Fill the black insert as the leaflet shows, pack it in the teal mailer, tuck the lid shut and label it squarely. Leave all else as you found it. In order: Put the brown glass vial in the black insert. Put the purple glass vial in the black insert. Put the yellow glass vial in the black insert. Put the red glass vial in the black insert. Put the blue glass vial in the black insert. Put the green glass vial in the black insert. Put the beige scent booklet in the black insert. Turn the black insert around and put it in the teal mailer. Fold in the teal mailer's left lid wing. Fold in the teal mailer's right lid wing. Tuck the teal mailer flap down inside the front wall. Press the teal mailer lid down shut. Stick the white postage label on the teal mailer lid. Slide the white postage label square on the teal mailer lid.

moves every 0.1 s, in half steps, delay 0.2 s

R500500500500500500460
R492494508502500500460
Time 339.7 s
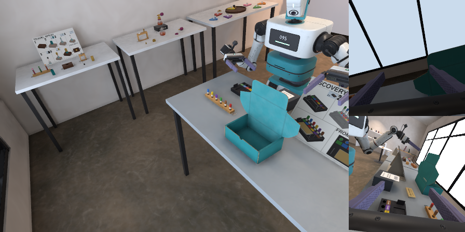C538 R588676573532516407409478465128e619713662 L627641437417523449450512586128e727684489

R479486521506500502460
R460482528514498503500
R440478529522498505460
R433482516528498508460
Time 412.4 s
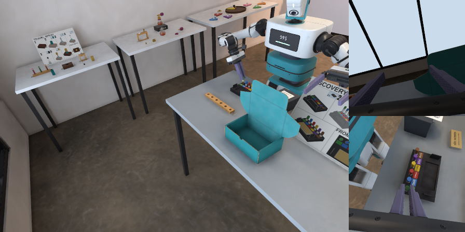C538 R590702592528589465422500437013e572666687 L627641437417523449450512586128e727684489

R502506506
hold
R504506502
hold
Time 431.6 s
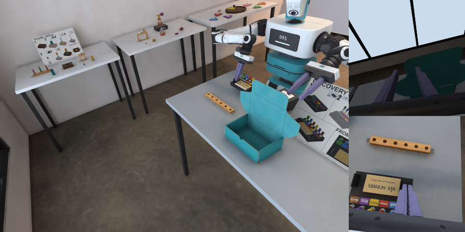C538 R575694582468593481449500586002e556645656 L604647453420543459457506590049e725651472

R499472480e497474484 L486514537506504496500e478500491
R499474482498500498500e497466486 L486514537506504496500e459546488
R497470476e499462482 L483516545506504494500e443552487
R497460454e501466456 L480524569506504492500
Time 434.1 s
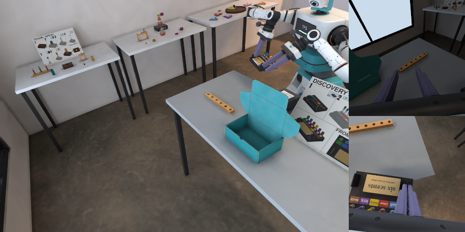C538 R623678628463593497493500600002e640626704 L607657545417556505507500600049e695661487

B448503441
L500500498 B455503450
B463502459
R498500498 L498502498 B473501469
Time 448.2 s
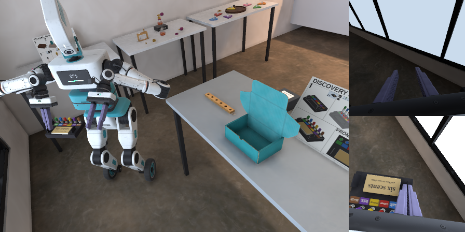C538 R305678475495593463401500514002e235626508 L384657442477556420404500528049e459661516

B513500509
B519500513
B525500516
B530501519
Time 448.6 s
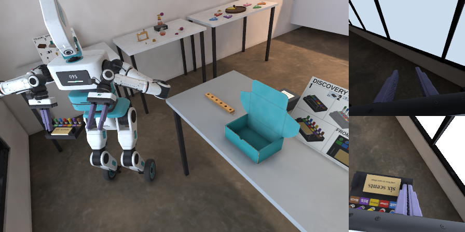C538 R307677470496593463401500512002e236626500 L386657439479556420403500526049e460661514

B534501523
B538501527
L502500500 B543501530
B548501532
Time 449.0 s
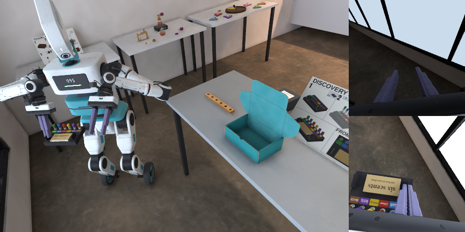C538 R312677454498593463400500506002e240626478 L393657429484556419402500519049e462660508

B552502535
B555502537
B559502540
B562502542
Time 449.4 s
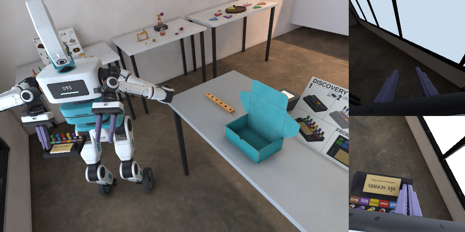C538 R323678431502593463400500496002e249626446 L407657413493556417400500509049e467660500

B564503544
B567503545
B569503546
R502500500 B570503547
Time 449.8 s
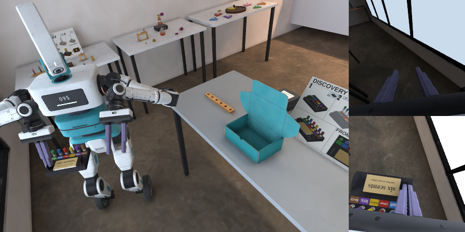C538 R341678402507593463402500482002e266626406 L426657396504556417400500496049e474660489

B571503549
B572503549
B573503549
B573504549
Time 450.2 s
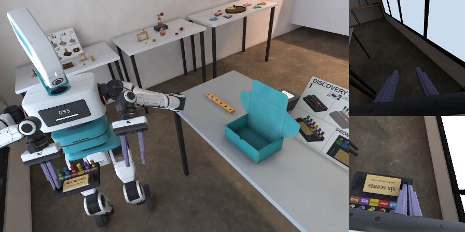C538 R365678373512593465405500468002e290626366 L449657380516556418402500481049e484660479

B572504549
B571503548
L500500502 B570503547
R500498500 B568503546
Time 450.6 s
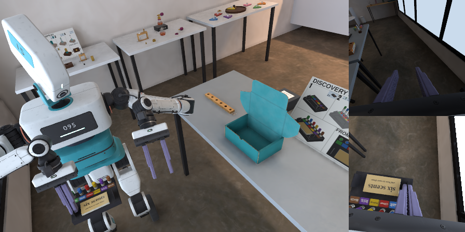C538 R394678347517593467411500454002e321626329 L476657367528556422406500466049e495660470

B566503545
B563502543
B560502541
B557502539
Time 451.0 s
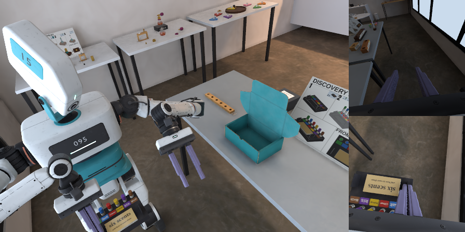C538 R424678327522593470419500442002e354626299 L503657358539556427411500453049e506660464

B554502537
B551502534
B546501531
B542501528
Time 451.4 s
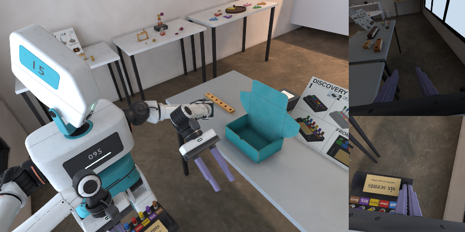C538 R447678316525593472425500434002e377626283 L523657355546556431417500444049e514660460

B537501525
L500500500 B532501522
R498498500 B527500519
L498498500 B522500515
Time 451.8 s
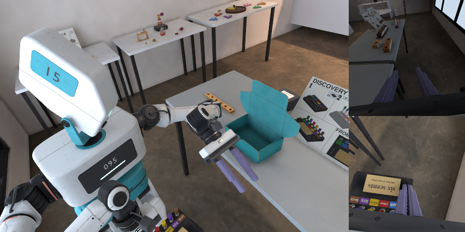C538 R469678307527593474431500427002e401626269 L540657353552556435422500437049e522660458

B517500511
B511500508
B506500504
B502500503
